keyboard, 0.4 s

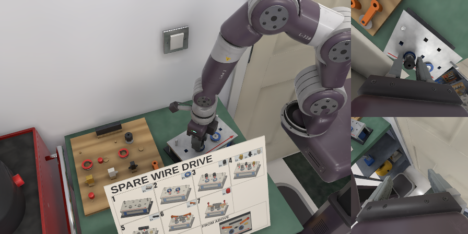R 679 696 861, -66 74 9, 23 9 97, 94. L 79 778 537, 0 100 -1, 51 1 86, 36. Base. Camera 884, 0 77 63, 100 0 0

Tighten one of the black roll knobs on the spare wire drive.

L> f1 q7 x36
